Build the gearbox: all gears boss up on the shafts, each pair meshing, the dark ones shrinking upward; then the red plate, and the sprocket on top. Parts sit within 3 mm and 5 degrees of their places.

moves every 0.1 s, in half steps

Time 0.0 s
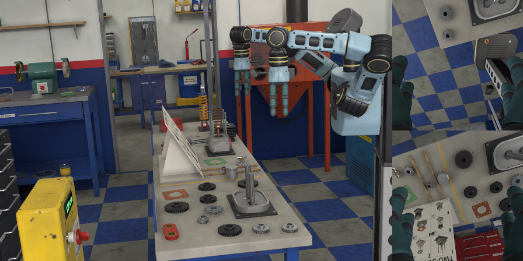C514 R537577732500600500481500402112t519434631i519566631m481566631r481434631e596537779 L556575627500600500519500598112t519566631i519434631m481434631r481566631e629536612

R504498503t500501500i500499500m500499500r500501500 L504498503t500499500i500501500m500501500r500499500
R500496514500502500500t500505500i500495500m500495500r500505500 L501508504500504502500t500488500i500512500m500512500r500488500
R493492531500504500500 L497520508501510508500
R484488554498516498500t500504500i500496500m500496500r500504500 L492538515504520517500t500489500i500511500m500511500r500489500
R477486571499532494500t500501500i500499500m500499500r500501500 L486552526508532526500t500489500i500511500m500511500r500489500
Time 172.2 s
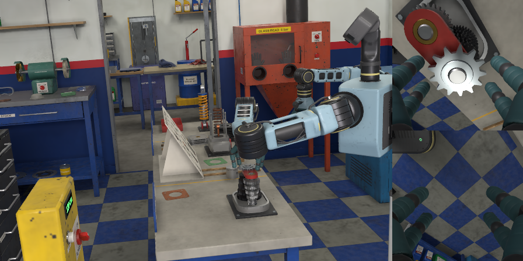C514 R603625756500600500422500563066t519459631i519541631m481542631r481459631e678576772 L533637677500600500414500552081t519549631i519451631m481453631r481547631e530594601

L502450498t499505500i500496500r500506500
L502420488
L502398472e496450487
L500394443e502442460
L499404413
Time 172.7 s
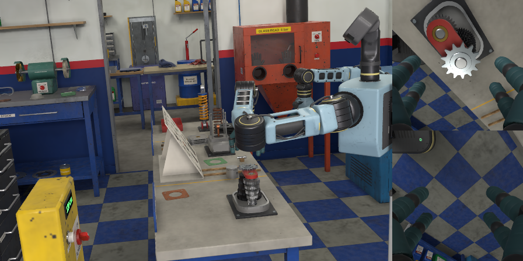C514 R603625756500600500422500563066t519459631i519541631m481542631r481459631e678576772 L533620672500600500414499552085t518551631i519449631m481450631r481550631e529587599

L497428388
L497452374
L499474387
L500488409
L500494443
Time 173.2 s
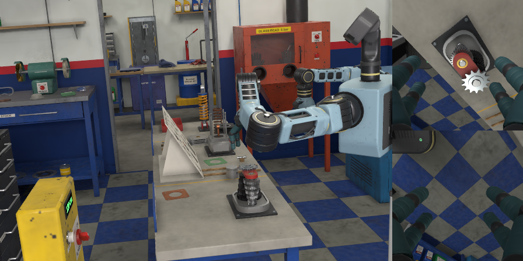C514 R603625756500600500422500563066t519459631i519541631m481542631r481459631e678576772 L532612651500600501414499552085t518551631i519449631m481450631r481550631e536581579

hold
hold
L503500496498500500500
hold
hold
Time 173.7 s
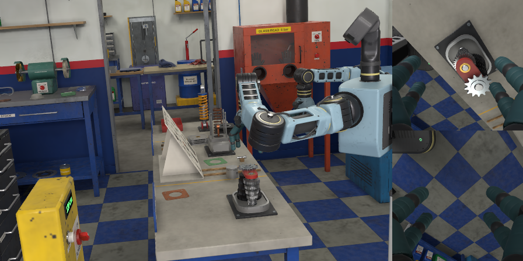C514 R603625756500600500422500563066t519459631i519541631m481542631r481459631e678576772 L532612649500600500414500552085t518551631i519449631m481450631r481550631e538581576

hold
hold
hold
hold
hold
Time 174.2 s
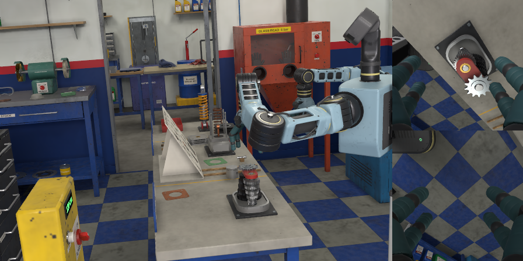C514 R603625756500600500422500563066t519459631i519541631m481542631r481459631e678576772 L532612649500600500414500552085t518551631i519449631m481450631r481550631e538581576

done
